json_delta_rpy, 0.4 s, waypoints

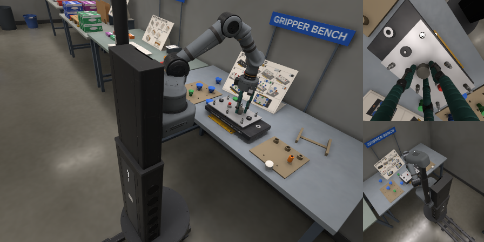R 532 -46 97, 0 0 -100, -100 1 0, 43. Base. Camera -408 -629 748, 53 61 -59, 79 -60 8

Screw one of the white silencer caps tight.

{"arm": {"position": {"x": 0.0, "y": 0.0, "z": -0.2}, "rotation": {"roll": 0.1, "pitch": -0.1, "yaw": 34.9}, "grip": 0.23}, "base": {"forward": 0.8, "left": -0.1, "turn_left": 0.0}}
